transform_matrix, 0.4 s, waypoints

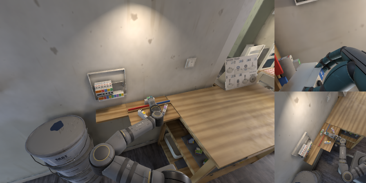R 540 -142 961, 54 -46 -71, 83 11 55, 40, tips 13 12 104, 17 65 105, 3 65 105. Base. Head -17 38. Camera 22 134 1526, 75 -23 -62, -29 -96 0
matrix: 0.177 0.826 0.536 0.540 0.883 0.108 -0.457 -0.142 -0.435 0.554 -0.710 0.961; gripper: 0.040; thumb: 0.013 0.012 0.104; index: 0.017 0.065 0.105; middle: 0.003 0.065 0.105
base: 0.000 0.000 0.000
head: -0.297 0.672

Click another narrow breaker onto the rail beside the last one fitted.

matrix: 0.256 0.455 0.853 0.536 0.909 0.187 -0.373 -0.042 -0.329 0.870 -0.366 1.007; gripper: 0.026; thumb: 0.013 0.026 0.102; index: 0.017 0.056 0.104; middle: 0.003 0.060 0.104
head: -0.294 0.671
